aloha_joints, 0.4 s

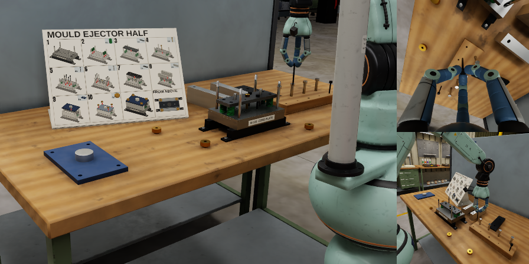R joints 28 21 100 1 55 -30, 431 -232 1072, -1 -2 -100, 100 3 -1, 6, tips 0 -12 146, 10 6 146, -9 5 146. Torso joints 318. Base. Camera -540 973 1380, 72 -60 -35, -63 -78 4
[0.489, 0.367, 1.747, 0.017, 0.964, -0.529, 0.05, 0.000, -0.012, 0.146, 0.010, 0.006, 0.146, -0.009, 0.005, 0.146, 0.318, 0.000, 0.000, 0.000]

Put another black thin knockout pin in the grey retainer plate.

[0.273, 0.244, 1.867, 0.007, 0.968, -0.480, 0.00, 0.000, -0.002, 0.141, -0.003, -0.002, 0.139, 0.004, -0.002, 0.138, 0.318, 0.000, 0.000, 0.000]
